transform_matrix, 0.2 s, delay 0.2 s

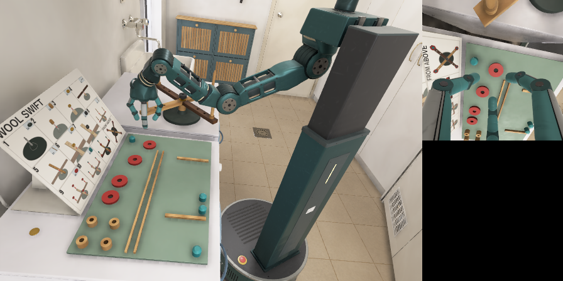R 259 569 124, 0 0 -100, -75 -66 0, 56, tips 0 -36 152, 32 18 152, -31 18 152. Base. Camera -517 777 621, 68 -45 -58, -47 -87 12
matrix: 0.661 -0.751 -0.002 0.259 -0.751 -0.661 -0.004 0.569 0.002 0.004 -1.000 0.124; gripper: 0.056; thumb: 0.000 -0.036 0.152; index: 0.032 0.018 0.152; middle: -0.031 0.018 0.152
base: 0.000 0.000 0.000

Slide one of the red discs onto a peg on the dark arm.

matrix: 0.661 -0.751 -0.003 0.248 -0.751 -0.661 -0.003 0.559 0.000 0.004 -1.000 0.074; index: 0.031 0.018 0.152
